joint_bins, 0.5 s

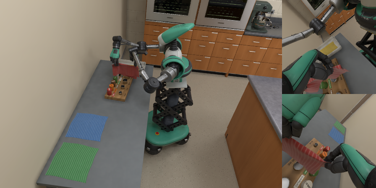R joints 88 -1 -48 63 80 -91 -33, 531 115 231, 0 0 -100, 1 100 0, 0, tips 14 38 125, 25 48 125, 6 51 126, -10 43 56, -22 42 51. L joints 91 61 -58 121 118 -81 -26, 367 113 246, 0 0 -100, 0 100 0, 0, tips 16 -41 123, 23 -56 125, 7 -55 124, -10 -43 56, -22 -42 51. Torso joints 229. Base. Camera 243 1696 1190, 3 -78 -62, -99 -9 7

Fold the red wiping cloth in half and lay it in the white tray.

119 148 132 155 128 124 128 1 128 128 128 128 128 128 128 128 128 128 128 128 128 128 128 133 107 123 126 117 132 145 0 128 128 128 128 128 128 128 128 128 128 128 128 128 128 128 128 128 128 128
